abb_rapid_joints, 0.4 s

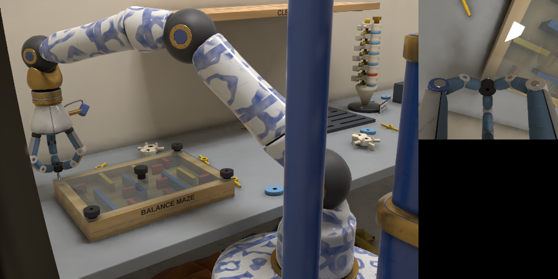R joints -33 38 8 65 -5 77 -132, 505 340 69, 0 1 -100, -99 13 0, 24, tips 0 -22 132, 18 9 132, -16 8 132. Torso joints 373. Base. Camera -456 540 433, 81 -50 -32, -53 -84 -3
MoveAbsJ [-32.7,38.1,8.1,64.8,-4.8,77.2,-132.3], vmax, fine, tool0;
g_MoveTo 23.9;
Set_thumb [0.0,-22.0,131.8];
Set_index [17.8,8.9,131.9];
Set_middle [-16.1,8.0,132.2];
Set_torso [372.8];
Set_base [0.0,0.0,0.0];

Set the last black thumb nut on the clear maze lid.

MoveAbsJ [-32.9,38.6,8.1,65.2,-4.9,76.3,-131.9], vmax, fine, tool0;
g_MoveTo 8.9;
Set_thumb [0.0,-16.2,128.5];
Set_index [12.7,4.5,128.9];
Set_middle [-11.6,4.4,129.8];
Set_base [0.0,0.2,0.0];
